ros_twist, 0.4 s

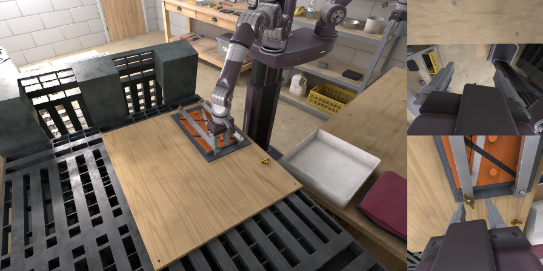R 286 -643 988, 1 0 -100, -4 100 0, 50. L 216 507 1207, 0 0 -100, 0 -100 0, 94. Base. Camera 905 -1067 1672, -66 37 -65, 50 87 -1

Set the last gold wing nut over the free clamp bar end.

right_twist: {linear: {x: 0.139, y: 0.152, z: 0.018}, angular: {x: -0.01, y: 0.01, z: 1.63}}
right_gripper: {position: 0.050}
left_twist: {linear: {x: 0.000, y: 0.000, z: 0.000}, angular: {x: 0.00, y: 0.00, z: 0.00}}
left_gripper: {position: 0.094}
cmd_vel: {linear: {x: 0.000, y: 0.000}, angular: {z: 0.000}}
